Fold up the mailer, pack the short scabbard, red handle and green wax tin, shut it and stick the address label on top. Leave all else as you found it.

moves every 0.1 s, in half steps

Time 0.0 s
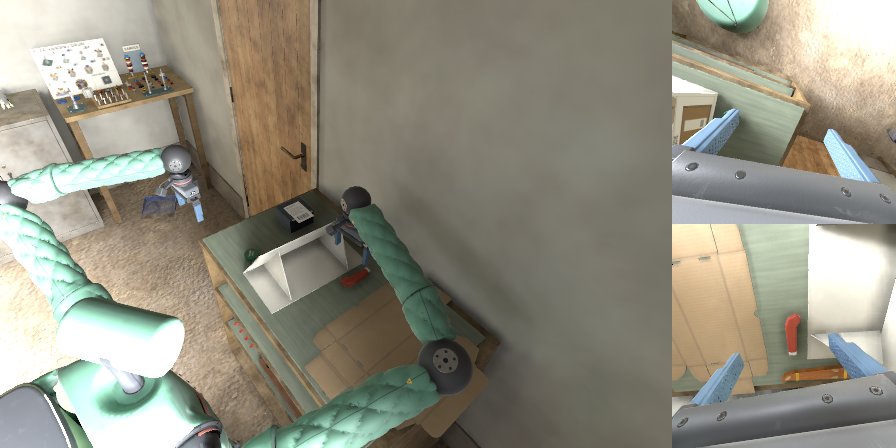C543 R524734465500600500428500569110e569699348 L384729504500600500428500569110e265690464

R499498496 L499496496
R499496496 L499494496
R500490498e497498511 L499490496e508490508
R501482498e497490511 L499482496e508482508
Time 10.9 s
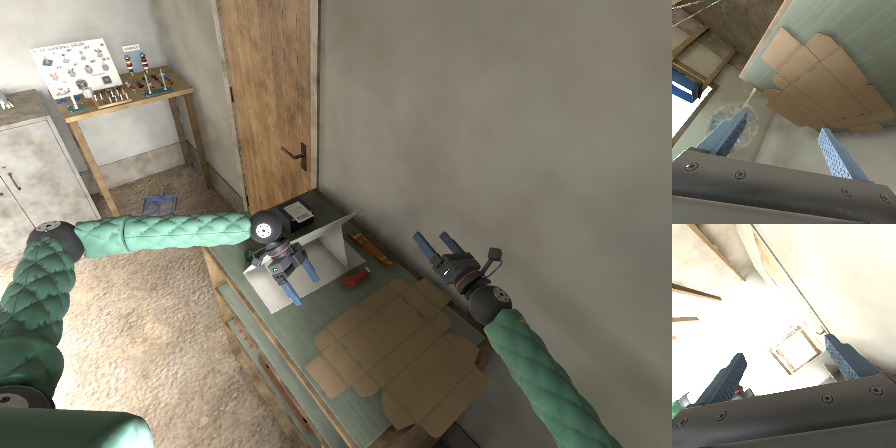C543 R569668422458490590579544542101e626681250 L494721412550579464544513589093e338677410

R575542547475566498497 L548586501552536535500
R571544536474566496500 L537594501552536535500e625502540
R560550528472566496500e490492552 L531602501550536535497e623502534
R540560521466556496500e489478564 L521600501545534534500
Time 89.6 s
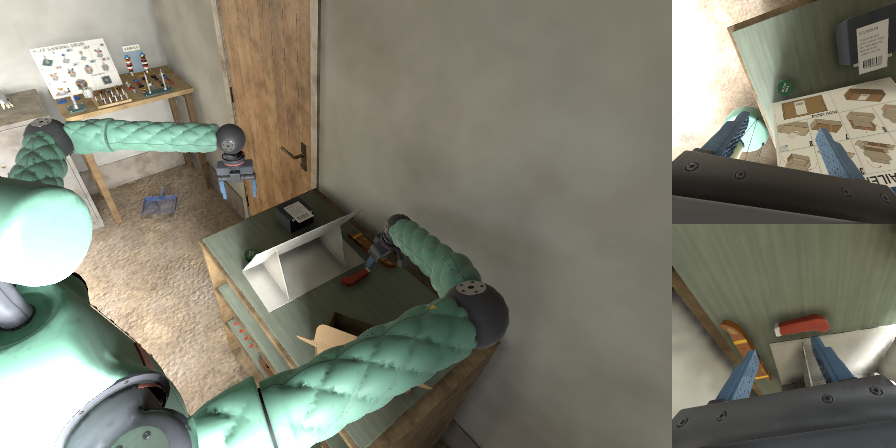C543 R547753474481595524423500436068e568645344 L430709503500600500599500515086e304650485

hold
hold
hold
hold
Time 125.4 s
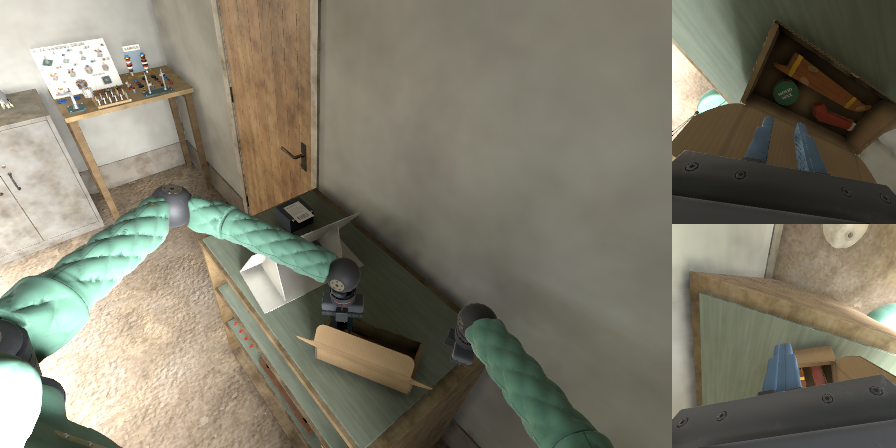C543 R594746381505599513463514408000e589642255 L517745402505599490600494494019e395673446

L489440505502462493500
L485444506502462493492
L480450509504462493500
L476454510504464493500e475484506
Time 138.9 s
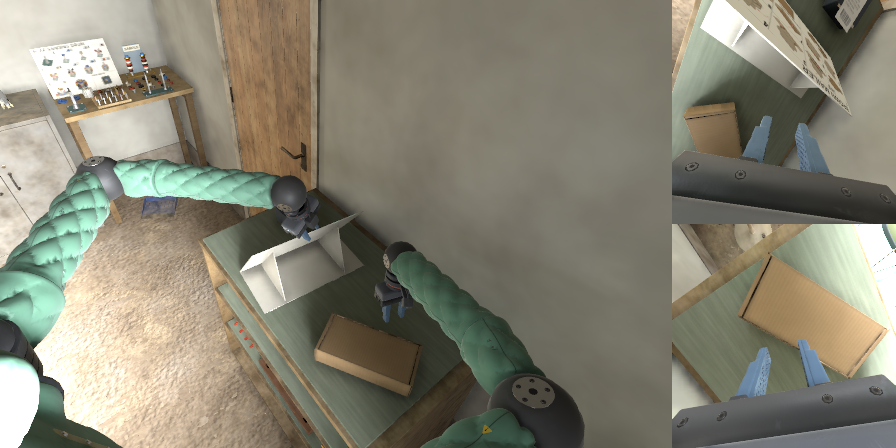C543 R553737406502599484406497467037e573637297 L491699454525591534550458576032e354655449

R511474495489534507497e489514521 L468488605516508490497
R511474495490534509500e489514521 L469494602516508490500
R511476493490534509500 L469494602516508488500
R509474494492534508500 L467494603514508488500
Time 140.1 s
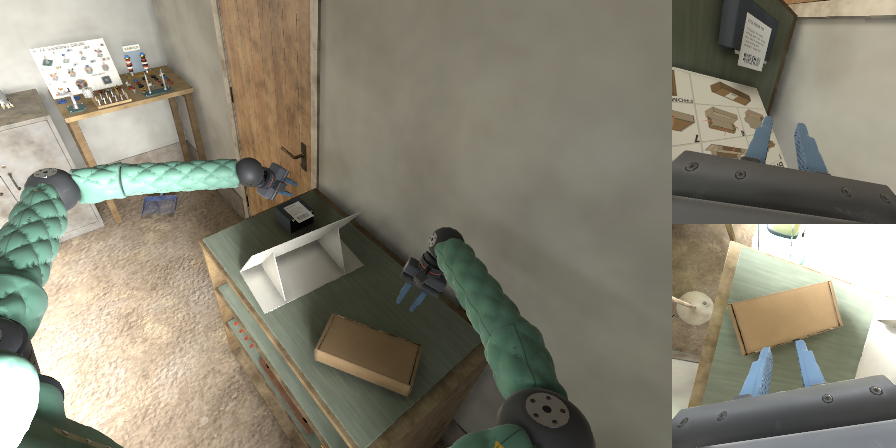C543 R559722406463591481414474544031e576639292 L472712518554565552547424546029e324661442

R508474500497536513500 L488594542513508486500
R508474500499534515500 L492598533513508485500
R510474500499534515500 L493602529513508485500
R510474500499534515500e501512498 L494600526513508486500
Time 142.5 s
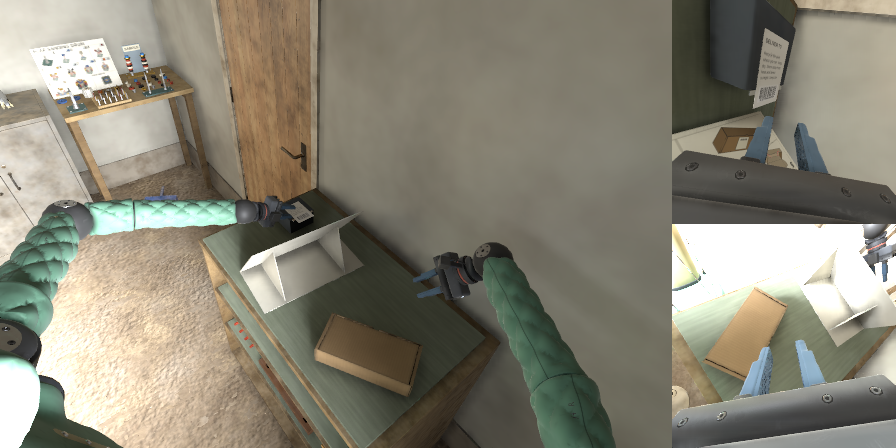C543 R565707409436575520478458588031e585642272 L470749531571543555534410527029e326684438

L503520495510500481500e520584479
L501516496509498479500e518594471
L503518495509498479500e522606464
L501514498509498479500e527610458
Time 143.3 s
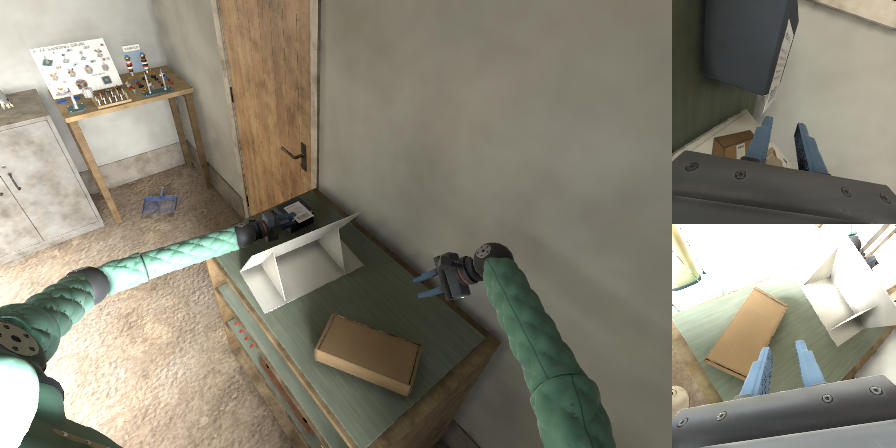C543 R565707409436575520479458588031e585642272 L472757531579511560503401513028e331728417

L503536503513496476500
L514534507508496484500
L526520514
L528502522
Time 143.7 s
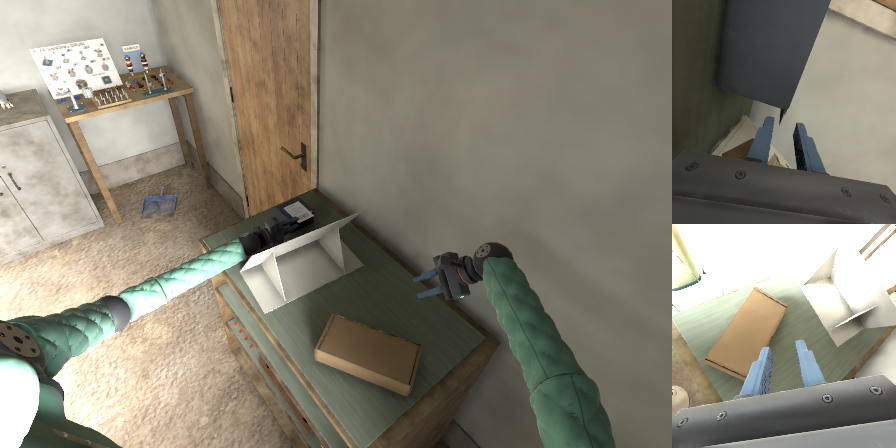C543 R565707409436575520478458588031e585642273 L475764534579501562494401509026e345746406

L527500518
L519496510502500500497
hold
hold
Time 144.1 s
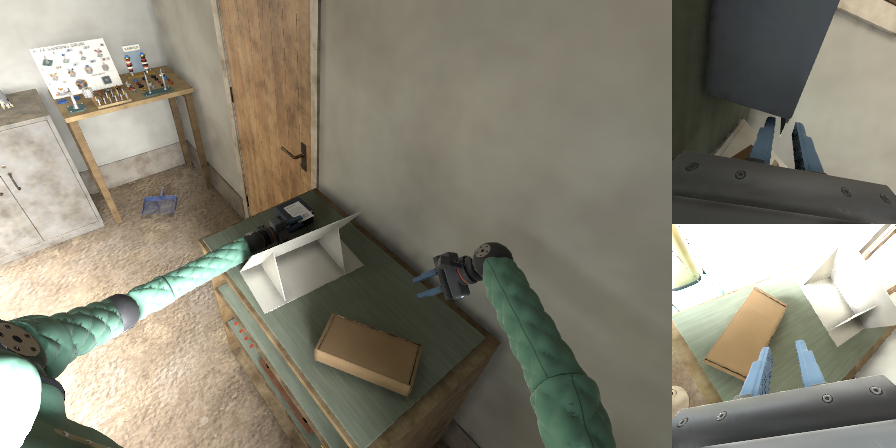C543 R565707409436575520478458588031e585642273 L478764536579500562494401508023e351746407

L497494497500500500477
L500496498
hold
hold
hold
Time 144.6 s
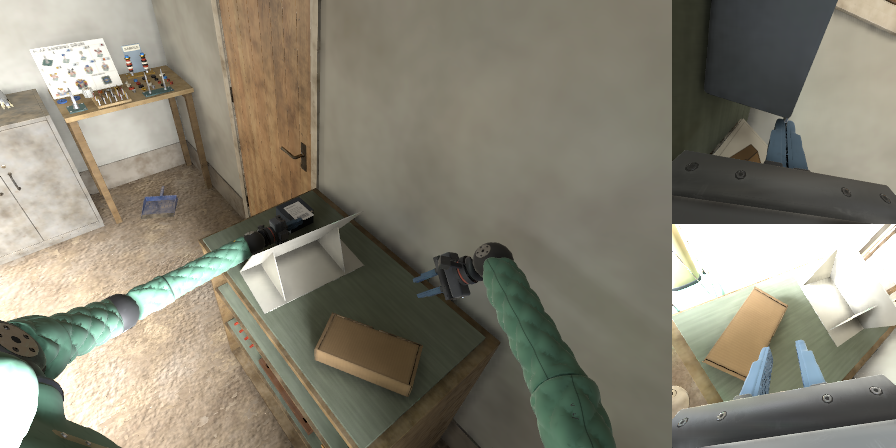C543 R565707409436575520478458588031e585642273 L478764536579500562494401508000e351746407

hold
L500484498490500494500
L500468500482500486500
L498448500477500483500
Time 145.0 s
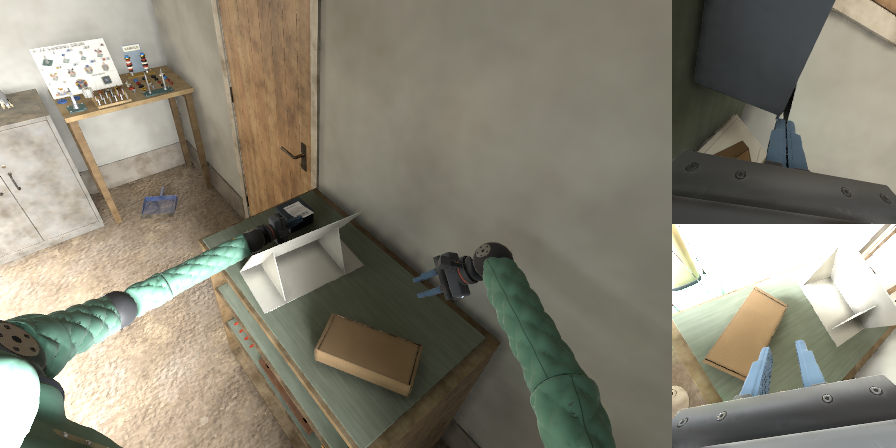C543 R565707409436575520478458588031e585642273 L478760536579500562487402516000e349744409

L498434500475500481500
L495422503477500481500
L494416501477500483500
L496410501480500484500
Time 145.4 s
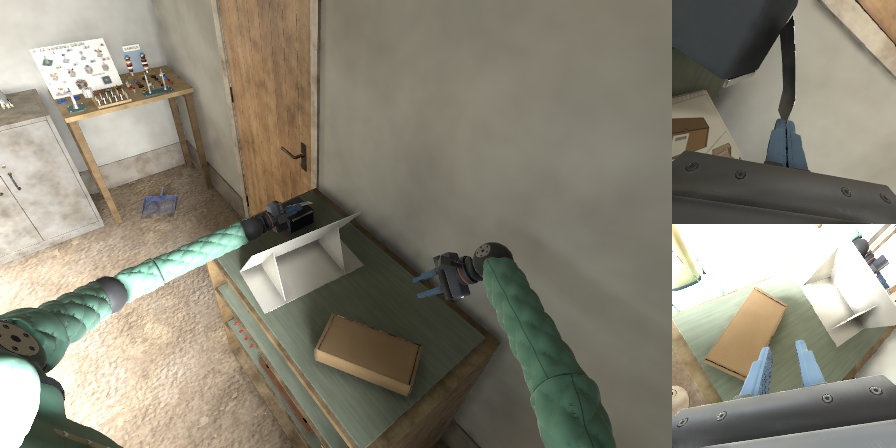C543 R565707409436575520478458588031e585642272 L477744538578500562475409533000e342735415

L497406497480500486500
L508404482484502492500
L515398470487502497500
L519396460488500501500
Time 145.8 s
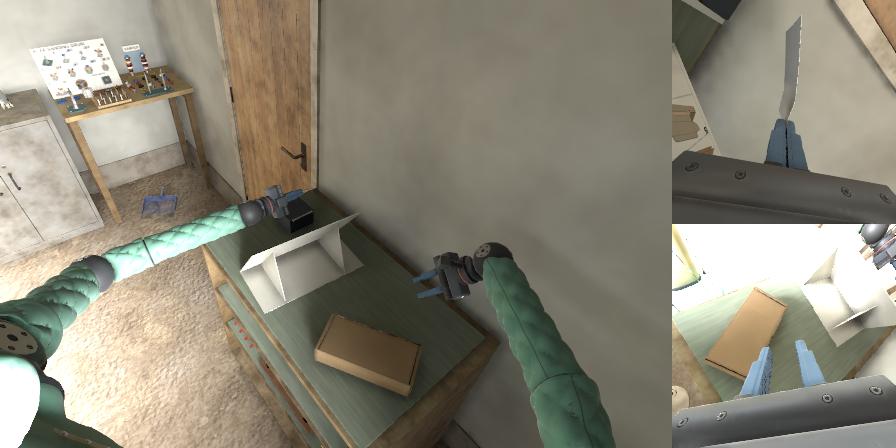C543 R565707409436575520478458588031e585642272 L479724534579503562470415543000e334722423

L521396458486500503500
L522396454486500503500
L523398451488502503500
L529410443488502503500
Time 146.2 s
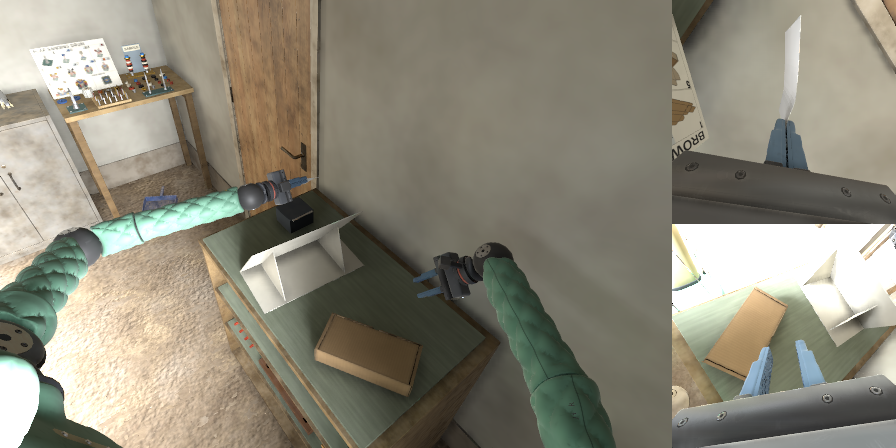C543 R565707409436575520478458588031e585642272 L484703525578511561471419551000e328703432

L534414436486500503500
L541430422484500504500
L545442415487502505500
L551460407486502503500
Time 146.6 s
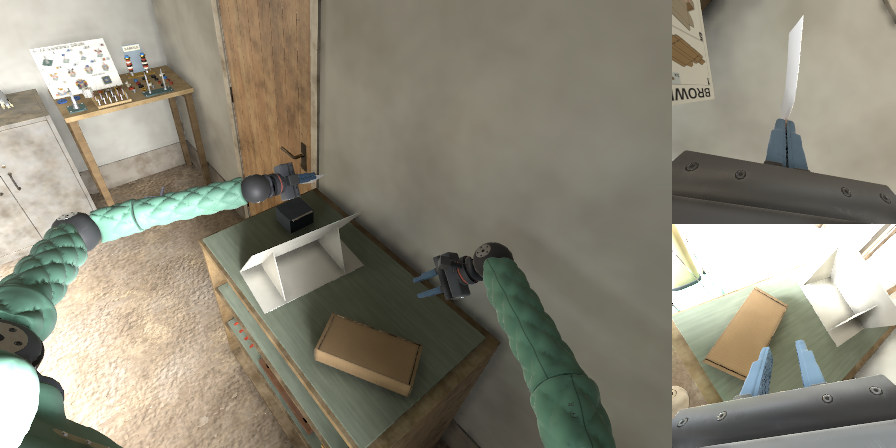C543 R565707409436575520478458588031e585642272 L493690509578519560473424559000e329693436

L554472400486500503500
L554488400488500503500e554516510
L554494400488502503500
L553498398488500503500
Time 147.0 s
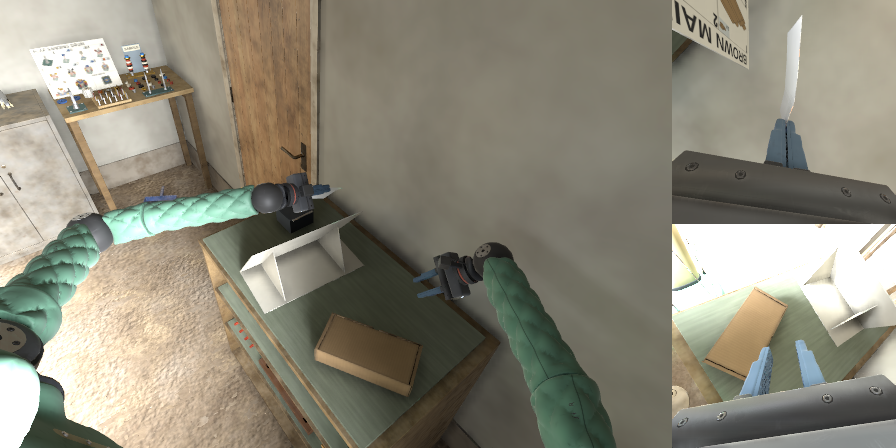C543 R565707409436575520478458588031e585642273 L505688488578526557475429566000e337694438

L553500398488500503500
L555498398488500503500
L554498400488500503500
L553498398488500503500
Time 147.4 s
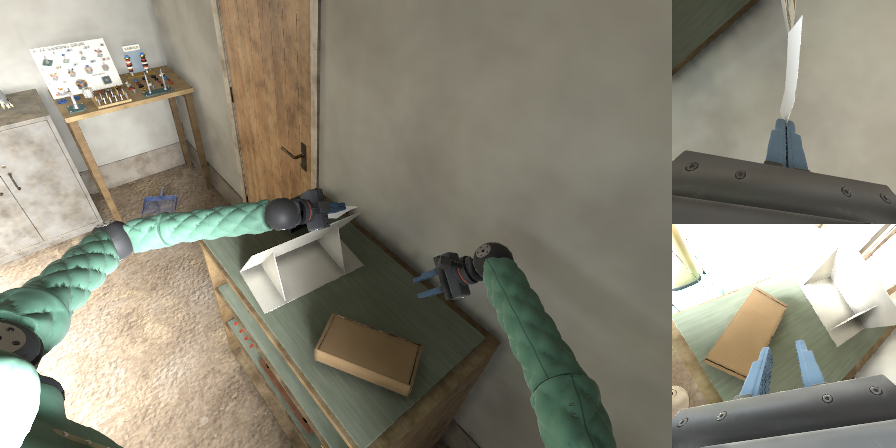C543 R565707409436575520478458588031e585642273 L517689467577533555476435572000e350701438

L553498398488500503500e584526498
L555500396488500503500e588524497
L554502400488500503500
L553508398486500503500
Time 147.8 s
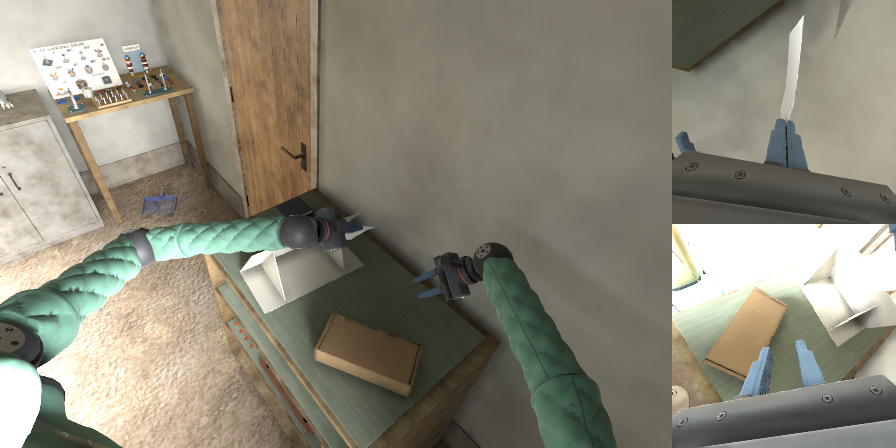C543 R565707409436575520478458588031e585642273 L527689449576538552477440577000e366706437

L553516398486500503500
L551530403486500503500
L548544408486500503500e575540471
L544560417488500503500e562544468
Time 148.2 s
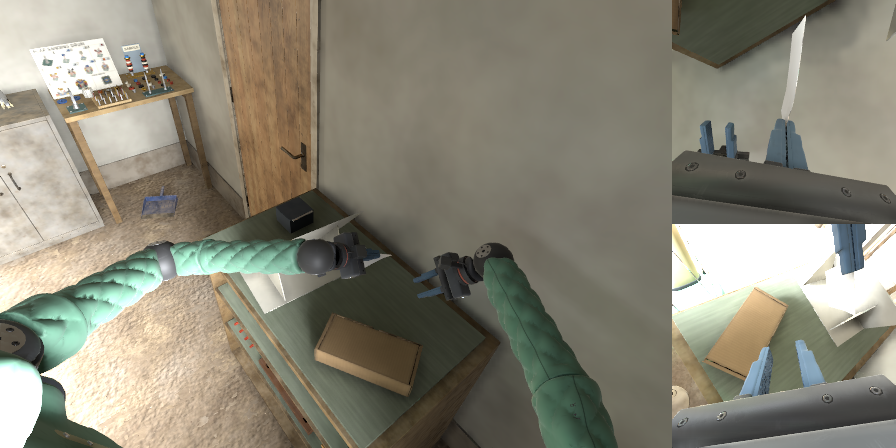C543 R565707409436575520478458588031e585642273 L540698427575546547478449583000e382714433

L537572425488500503500e553548464
R492504500 L531580435488500503500e542552461
R484512502 L529580441488500501500e534548461
R473526507 L522566454490500500500
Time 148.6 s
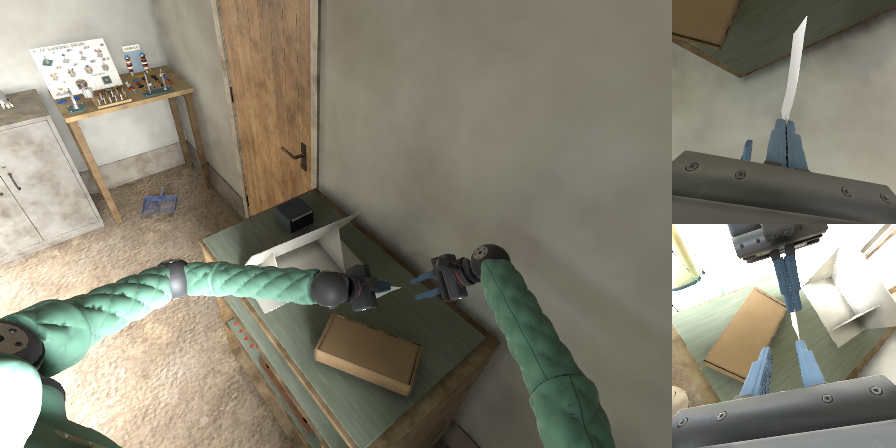C543 R564709409436574520478458588031e585642273 L546713414574550544479455587000e391725425

R467532510 L513542470494500501500
R471528507 L504520485
R481518505e490518525 L499504494
R488508501
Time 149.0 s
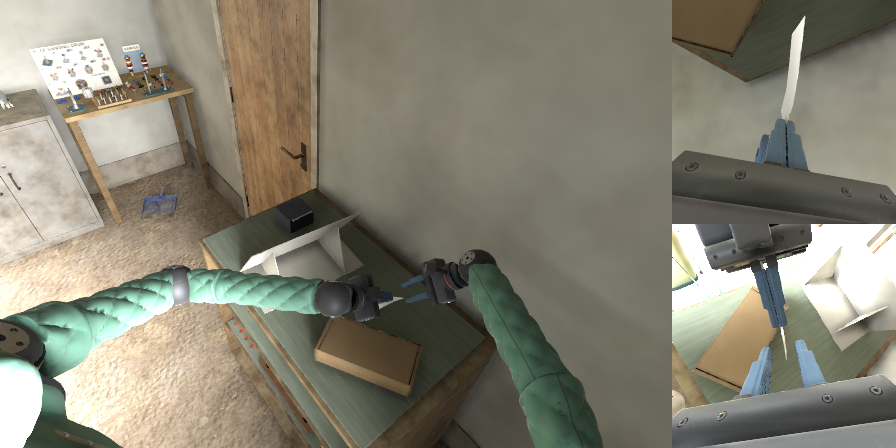C543 R558715411436574520479458588031e584645275 L549719410574552543479458588000e393728422

hold
hold
hold
hold
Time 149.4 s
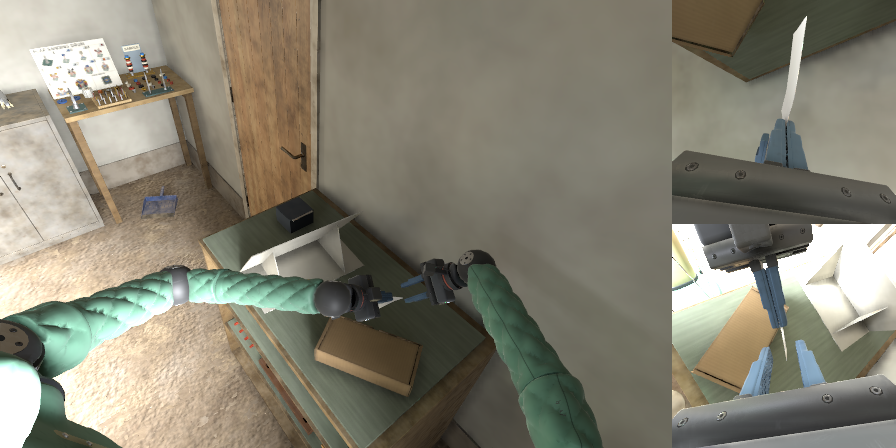C543 R558715411436574520479458588031e584645275 L548719410574552542479458588000e393728422

hold
R496498501 L498498500
R495498503 L497498503
hold
L496498501
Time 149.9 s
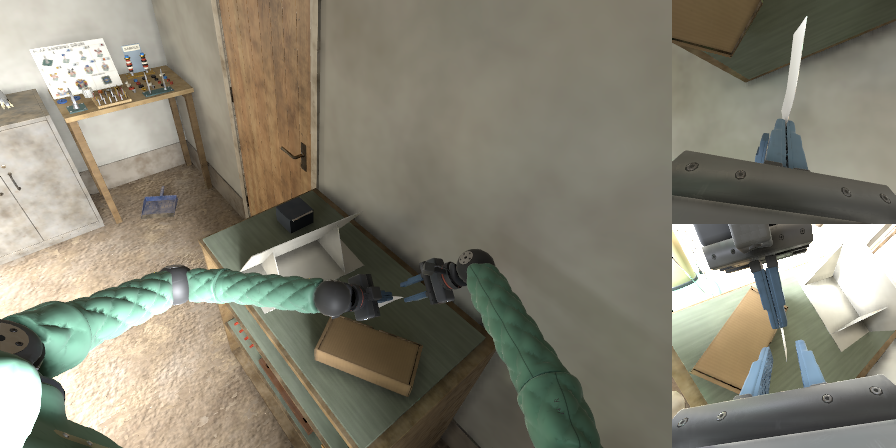C543 R558716412436574520479458588031e584645276 L548719411574552542479458588000e392728422

hold
hold
R490506500500502500497
R481516505
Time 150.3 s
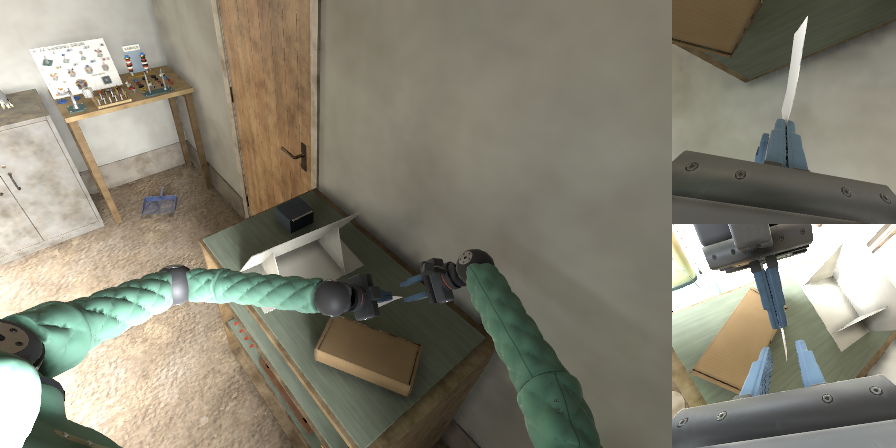C543 R557716412436574520479458588031e584646276 L548719411574552542479458588000e392728422

R475524506
R473526507500500500494
R475524506
R479520505e488520528
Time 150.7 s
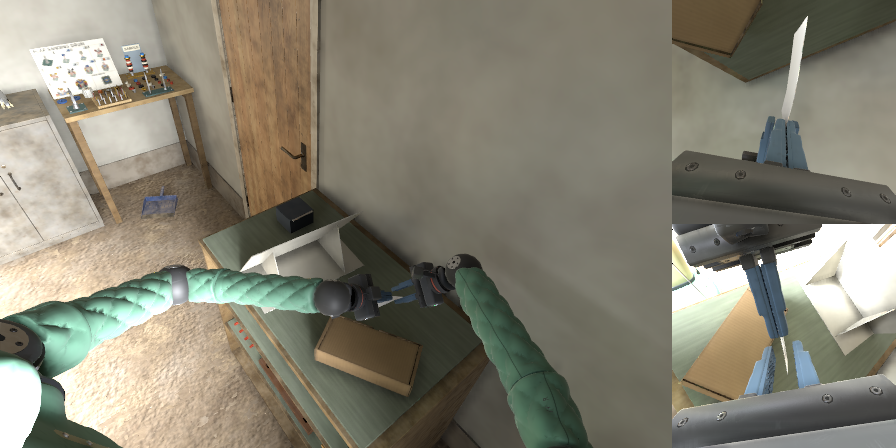C543 R552722414436574520479458588024e583649278 L548719411574552542479458588000e392728422

R486510501
hold
hold
R500498498500500500495
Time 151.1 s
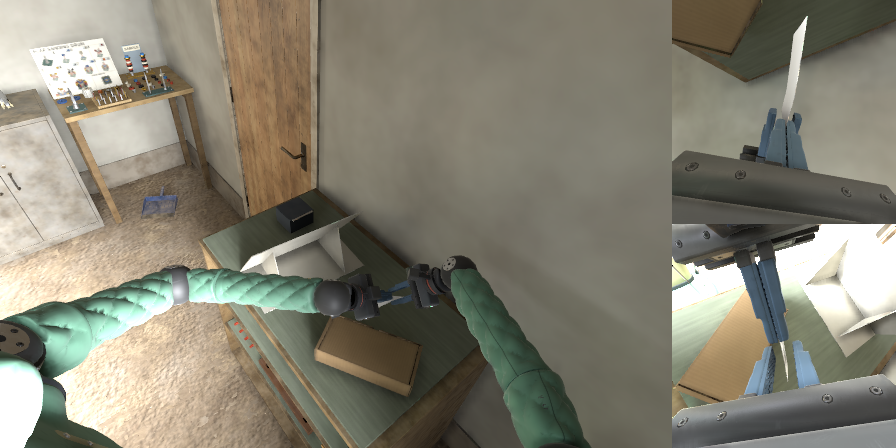C543 R550724414436574520479458588024e583649279 L548719411574552542479458588000e392728422

R500498498
R498496499500500500495
R498496499
R498496499501500498495
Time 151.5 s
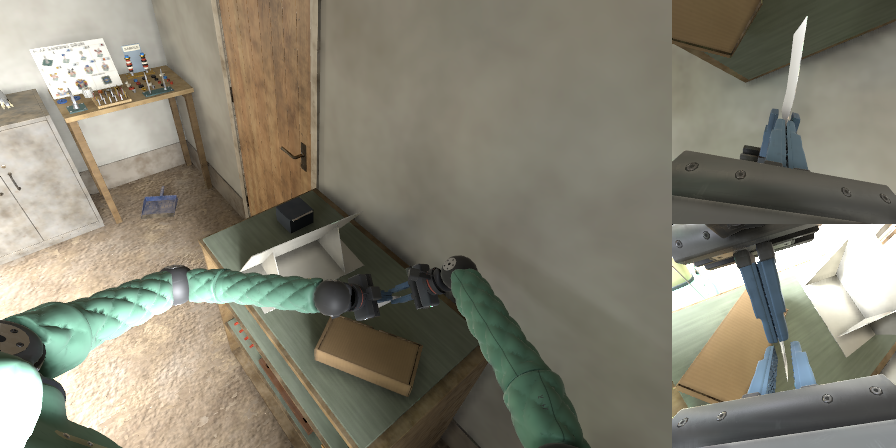C543 R550724414436574520479458589019e582649279 L548719411574552542479458588000e392728422

hold
R499496496500500500495
R499498496500500500495
R498498499500500500500
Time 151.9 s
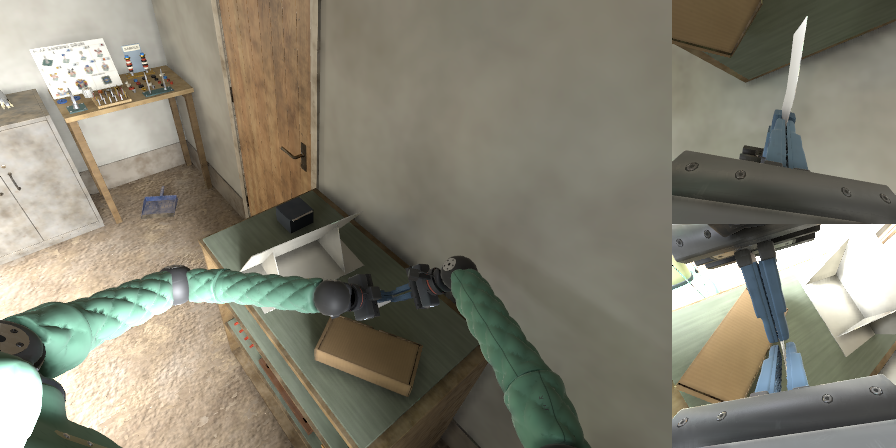C543 R550724414437575520479458588008e583649279 L548719411574552542479458588000e392728422

R498496499500500500497
R498496499
hold
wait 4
L498496499500500500522
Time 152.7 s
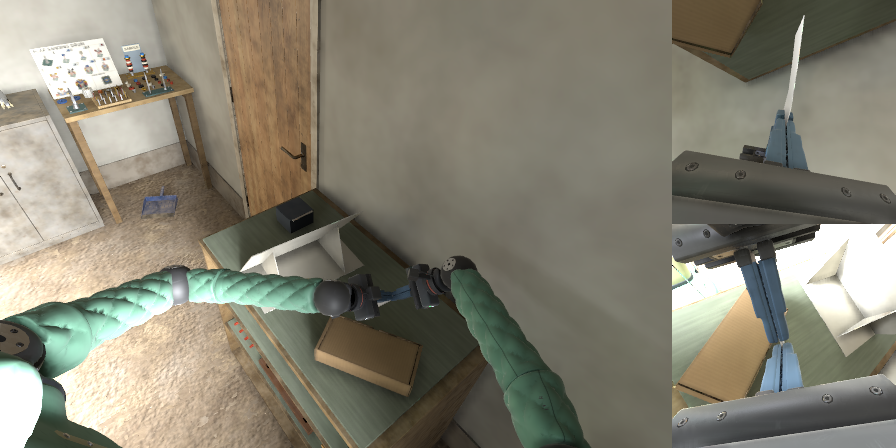C543 R550724414437575520479458588001e583649279 L548719411574552543479458588000e392728422

hold
hold
R500498498500500500497
L494494493
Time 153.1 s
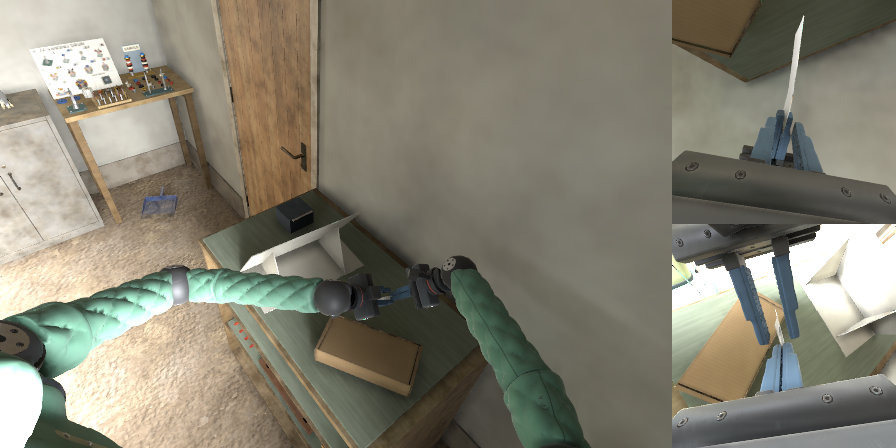C543 R550724414436575520479458588000e583649279 L548719411574552543479458588022e392728422

L487490491
L481486488
R498496499 L474480486
L473480484500500500503
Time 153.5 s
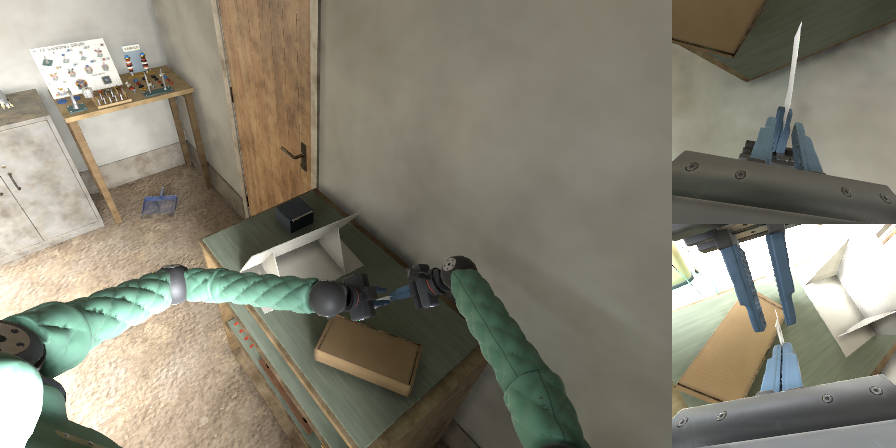C543 R550724414436574520479458588000e583649279 L545717409574552542479458588022e390728423

L478484487
L487488491
L495492495
hold
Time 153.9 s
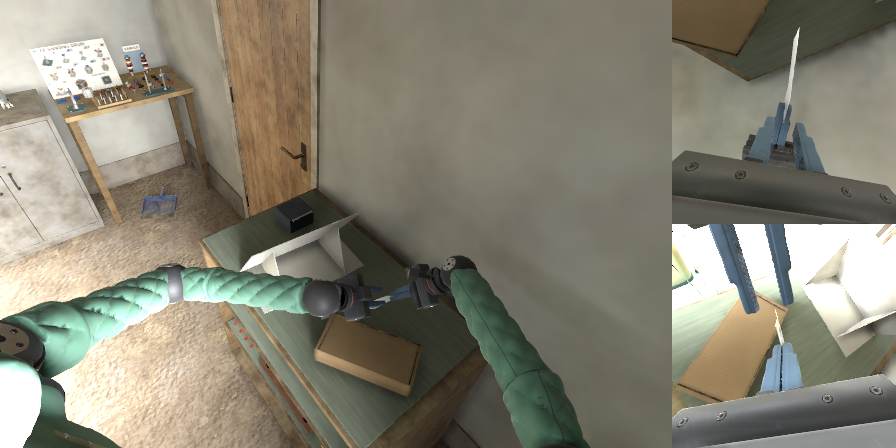C543 R550724414436574520479458588000e582649279 L542715407574552542479458588025e389728423

hold
hold
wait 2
L483488490500500500503
L469482483499502502505e487490507
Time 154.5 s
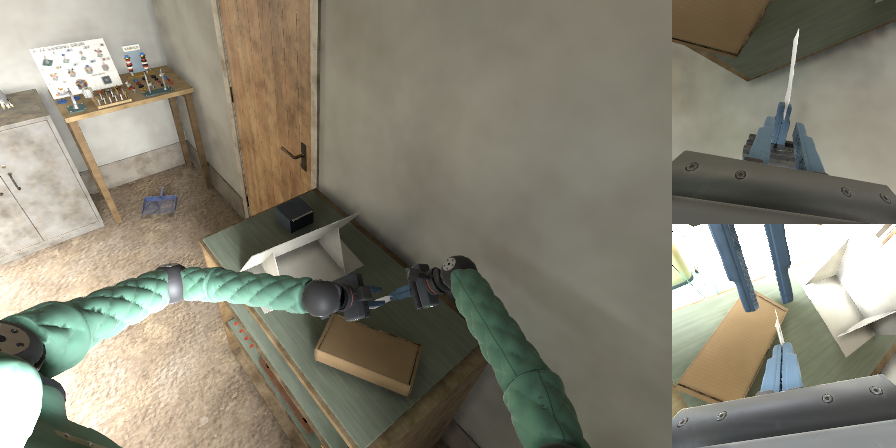C543 R550724414436574520479458588000e583649279 L541714407574552542479458588025e388728423

L454494478495506512500e481480515
R497498497500498500500 L443512479491508523500
R493502496504486499500 L444530483489512531500
R490504494508474500500 L453538491488512534500
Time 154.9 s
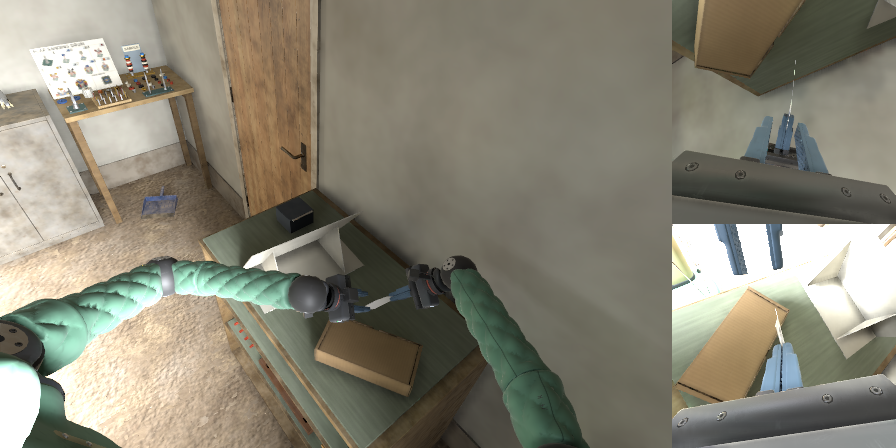C543 R550724414436574518475457587000e582650280 L530716403568564535490460591030e383723427

R487508491510468500500 L457544492486514536500
R485508489510466500500e483526539 L459546492488514536500
R487506491510464500500e479520542 L459542492488512536500
R487506489510462500500 L454542491486512536500
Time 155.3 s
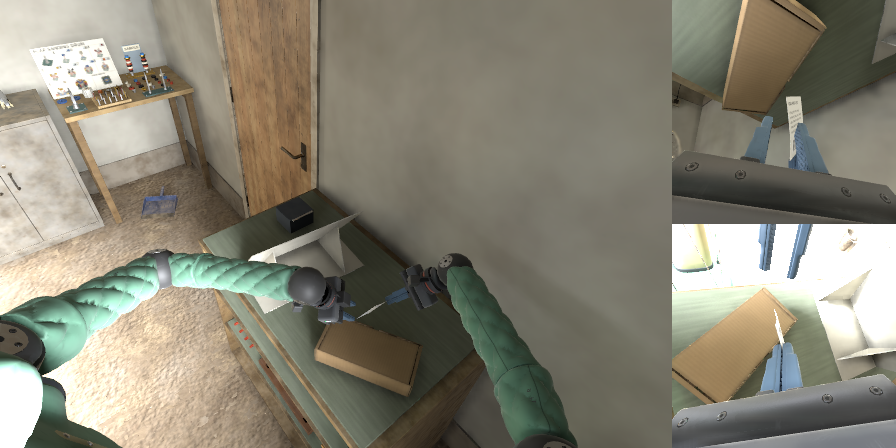C543 R548727412432573507455451575000e580654284 L521727402551583523508469595030e380719430

R485506487510462500500 L454540491486514536500
R485510487510464498500 L454542491488514536500
R489506488510464500500 L457540492488512536500
R489506488510462500500e475520543 L454542491486512536500
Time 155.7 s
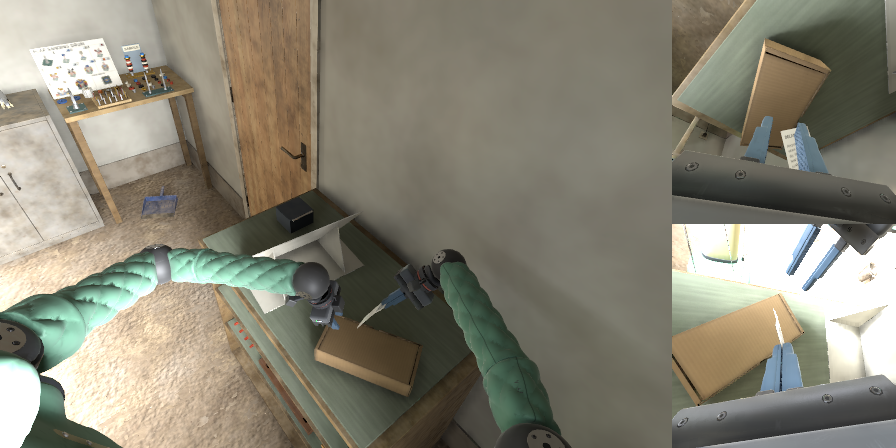C543 R545728410433574494437446556000e578657289 L512736400530595510524482595030e380717431

R489508488510462500500e474518547 L454540491486512536500
R489508488511464502500e476518545 L457536492488512534500
R487508489509464502500 L461532491489512531500e517496502
R489506488509464502500 L467526492492510525500e515482509
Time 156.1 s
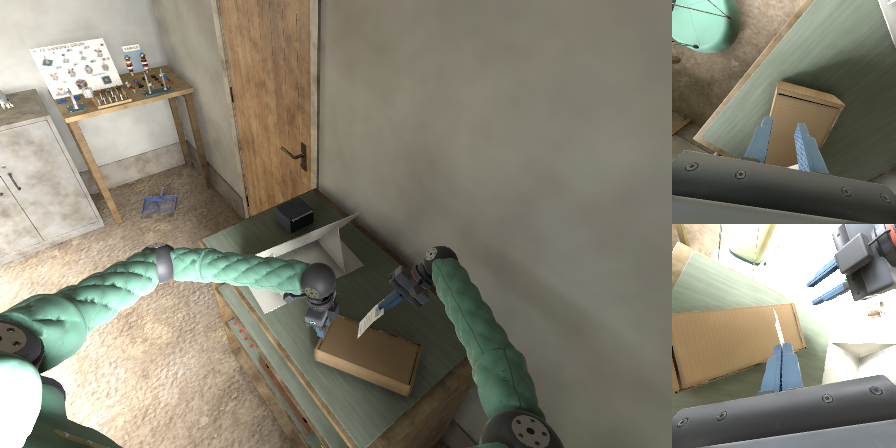C543 R542731408435574481425442532000e575658294 L502745399505600499535499594030e380716432

R489506488509464504500 L483512496496506515500e512484507
R488510486509464504500 Le513494503
R491506488509464504500
R491506488509464504500 L499496496
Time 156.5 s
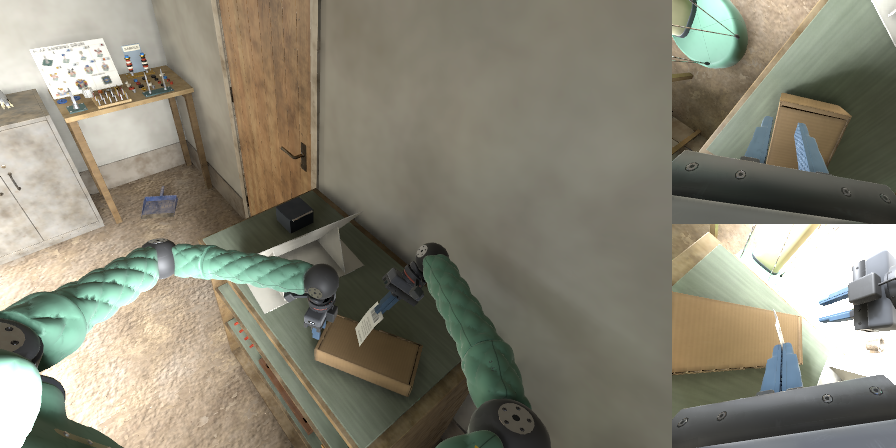C543 R541733407439574471422439510000e572660299 L500747399498600496538504593030e381713434

R489506488508462506500
R489506488508462506500
R491508488508464506500
R491508488506464507500e469514543
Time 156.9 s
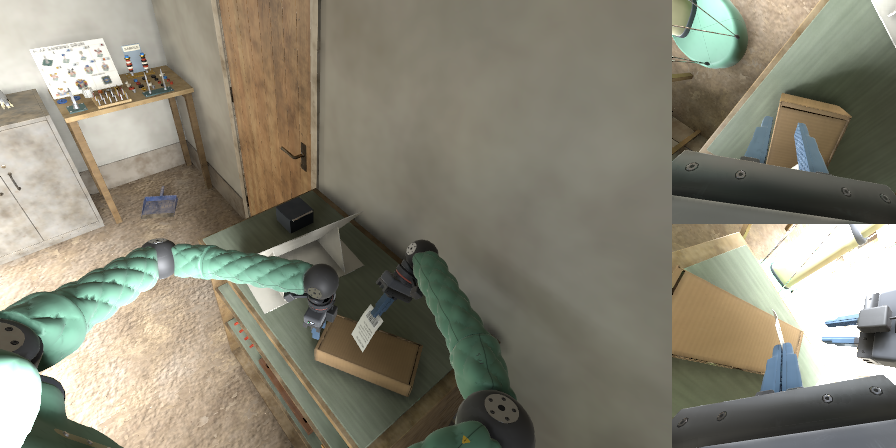C543 R538735405445573459425435485000e569663303 L500747399498600497538504593030e381713434

R491508488506464507500e468512547
R491506490506464507500e469514541
R491508488506464509500e470518538
R491508488506464509500
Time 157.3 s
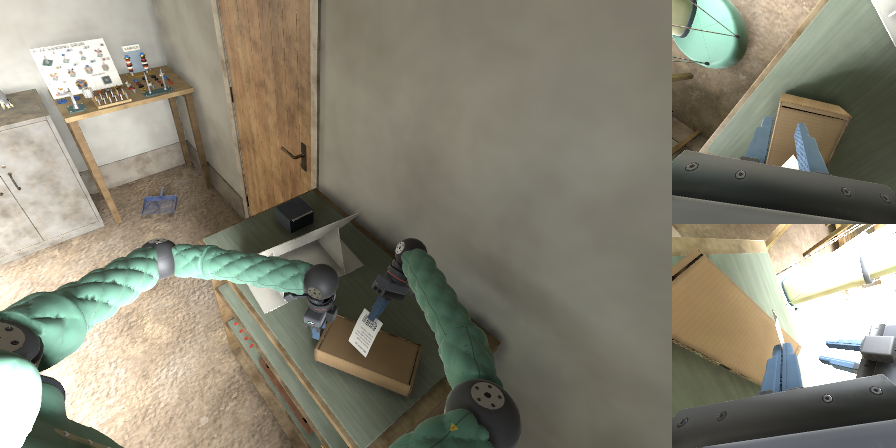C543 R536737403454572448438432460000e566663308 L500747399498600497538504593030e381713433

R493506489506464509500
R491506490504464509500e467500543
R491506490504464509500e466486547
R492504492506464507500e469486541
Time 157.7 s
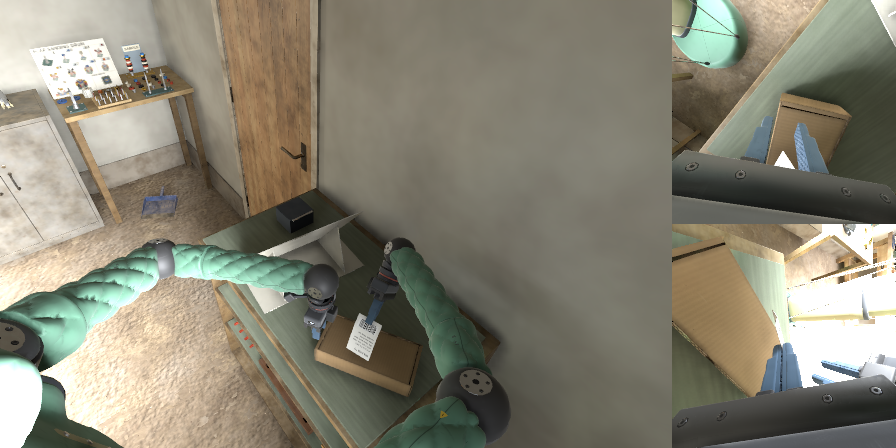C543 R535739402465571439456430443000e562661313 L500747399498600497538504593030e381713433

R492506492506464507500e470490536
R494506491504470507500e471490534
R498504492503482505500e478496526
hold
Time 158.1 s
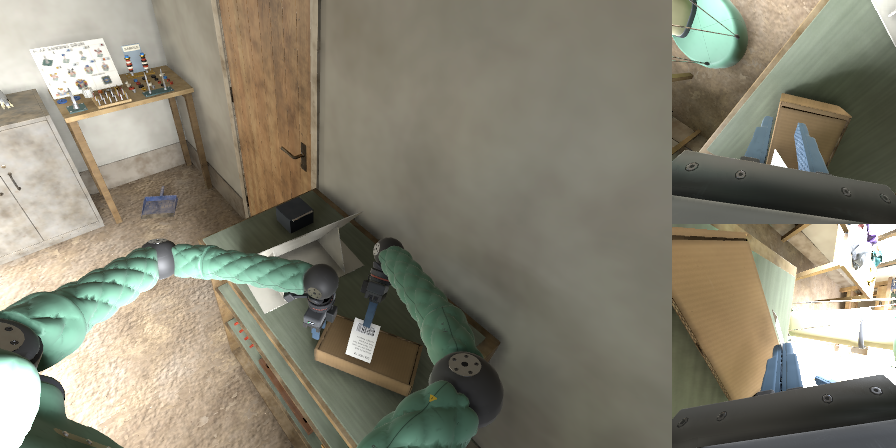C543 R533741401474572435473430434000e560657316 L500747399499600497538504593030e381713433

hold
hold
hold
hold
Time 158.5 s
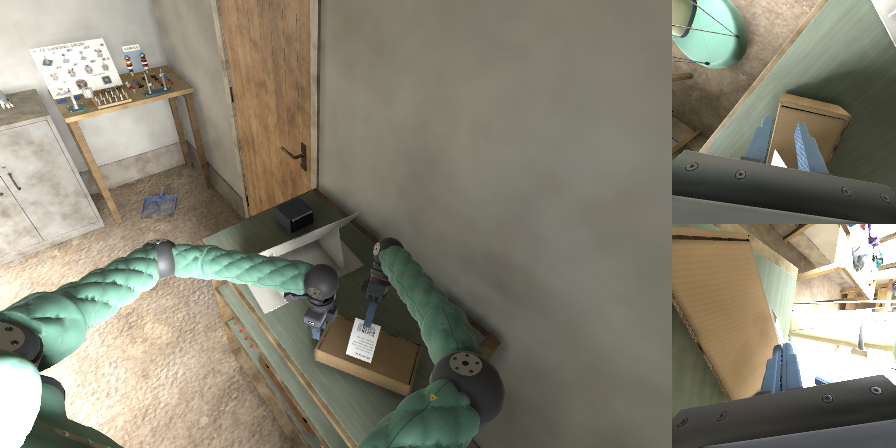C543 R534741401474572435473430433000e560656316 L500747399498600497538504593030e381713433

L499498496
L501498494
hold
R501496494
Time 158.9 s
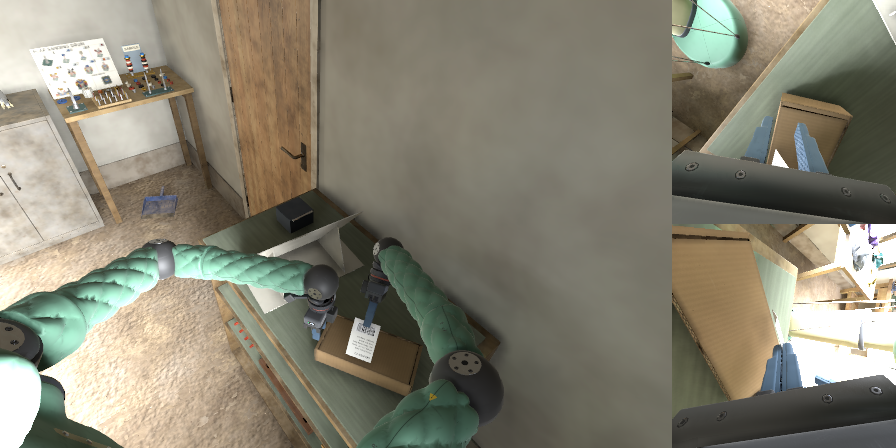C543 R534741401474572435473430433000e560656317 L500747398499600497538504593030e381713433

hold
hold
R500510498
R500522498
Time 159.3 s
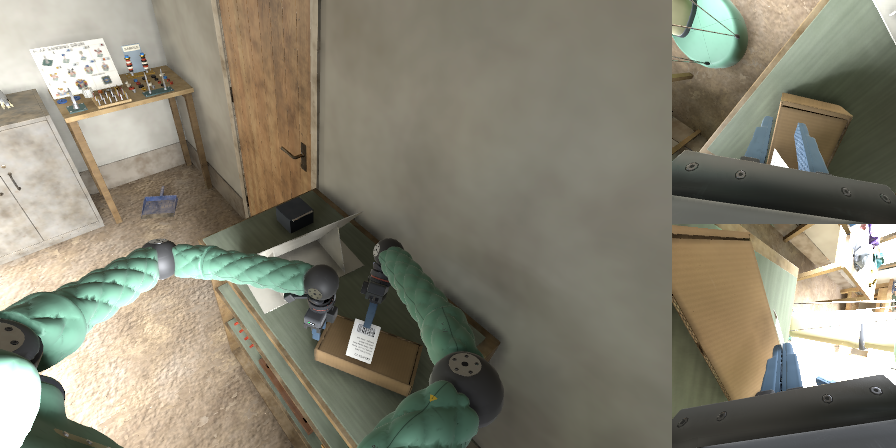C543 R534743400474572435473430433000e560657316 L500747398499600497538504593030e381713433

R499526496500498500500
R501524498
R505522503
R507520511
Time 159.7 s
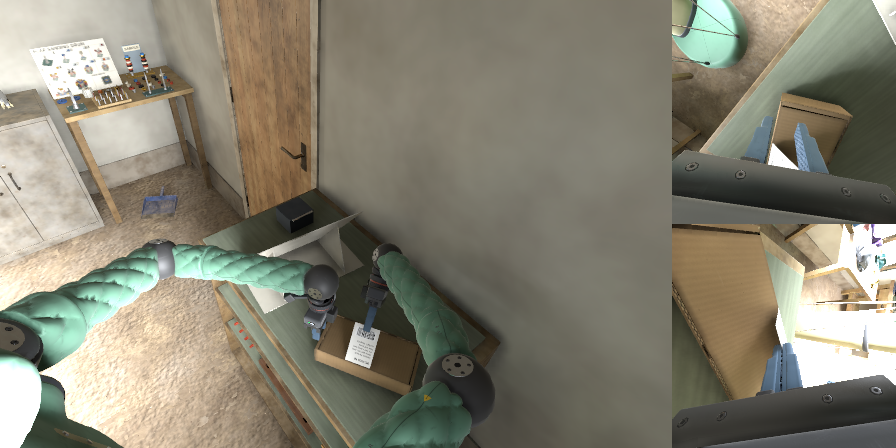C543 R534749402475572435474430433000e558661318 L500747398498600497538504593030e381713433

R508520517e460530541
R507524519e455530544 L503498497
R506526517 L517502494
R507530513 L535510490
